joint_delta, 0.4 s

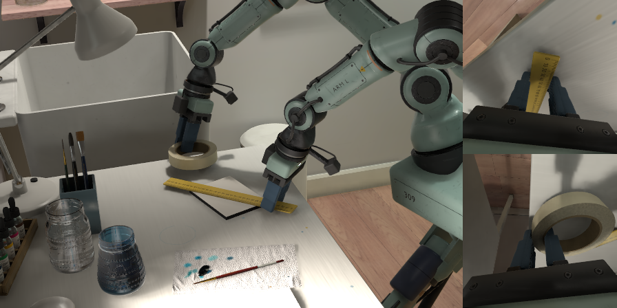R joints 39 19 0 89 8 36 -50, 356 -508 38, 34 -1 -94, 0 100 -1, 20. L joints -43 44 0 97 -31 29 4, 318 -188 22, 17 -30 -94, 87 50 0, 33. Torso joints 219. Camera 1067 986 790, -44 -79 -43, -86 51 -5

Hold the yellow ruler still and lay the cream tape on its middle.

R494480497490493530511491 L500500500500500500500493
